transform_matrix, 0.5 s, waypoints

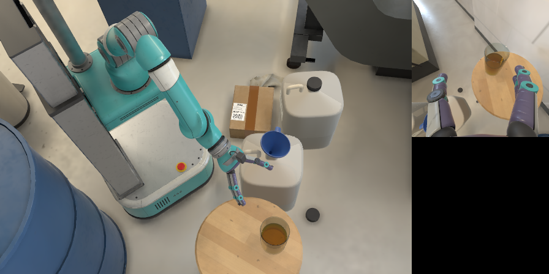R 153 -582 821, 23 -78 -58, -96 -29 0, 106, tips 0 -63 122, 10 63 123, -10 63 123. Camera -81 -907 1857, 17 44 -88, 83 -54 -11
matrix: 0.170 -0.957 0.234 0.153 -0.556 -0.290 -0.779 -0.582 0.814 0.002 -0.581 0.821; gripper: 0.106; thumb: 0.000 -0.063 0.122; index: 0.010 0.063 0.123; middle: -0.010 0.063 0.123

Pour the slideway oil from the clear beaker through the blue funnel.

matrix: 0.140 -0.960 0.244 0.113 -0.482 -0.281 -0.830 -0.609 0.865 -0.002 -0.502 0.799; index: 0.010 0.062 0.123; middle: -0.010 0.062 0.123
